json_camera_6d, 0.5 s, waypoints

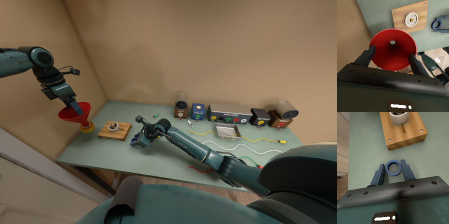R -178 148 595, -73 40 55, 19 -66 73, 42. L -408 -14 489, 2 75 66, 83 36 -43, 90. Base. Head -16 42. Camera 532, 0 -74 -67
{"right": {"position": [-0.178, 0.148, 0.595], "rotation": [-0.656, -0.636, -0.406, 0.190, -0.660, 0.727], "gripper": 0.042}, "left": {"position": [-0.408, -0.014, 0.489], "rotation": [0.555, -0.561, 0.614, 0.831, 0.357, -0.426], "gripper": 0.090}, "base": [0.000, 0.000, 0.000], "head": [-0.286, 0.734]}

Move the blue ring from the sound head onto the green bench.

{"right": {"position": [-0.177, 0.148, 0.595], "rotation": [-0.656, -0.636, -0.406, 0.190, -0.660, 0.727], "gripper": 0.054}, "left": {"position": [-0.408, -0.014, 0.488], "rotation": [0.555, -0.561, 0.614, 0.831, 0.357, -0.426], "gripper": 0.095}, "base": [0.000, 0.000, 0.000], "head": [-0.283, 0.734]}
